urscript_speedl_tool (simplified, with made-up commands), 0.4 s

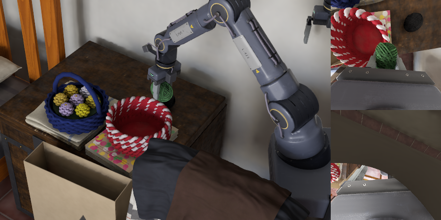R 574 1025 1537, 0 100 0, 100 0 -9, 110. L 37 1222 1476, -5 100 2, 75 2 66, 43. Camera 2038, 3 66 75, 100 -4 0

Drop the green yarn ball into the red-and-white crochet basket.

right: speedl(in_tool([0.000, 0.000, 0.000, 0.00, 0.00, 0.00]), a=5)
right: rq_move(0)
left: speedl(in_tool([-0.001, -0.204, 0.083, 0.01, -0.01, -0.54]), a=5)
left: rq_move(157)
